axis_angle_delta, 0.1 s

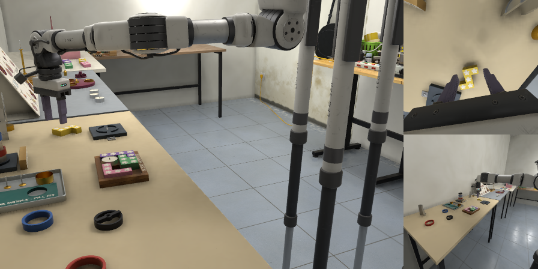R 888 -57 55, 1 0 -100, 82 -57 1, 57. Base. Camera 483 1067 392, -3 -94 -33, -100 3 -1

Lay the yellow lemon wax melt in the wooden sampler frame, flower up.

position: 0.0 0.0 -0.4
base: 0.0 0.0 0.0
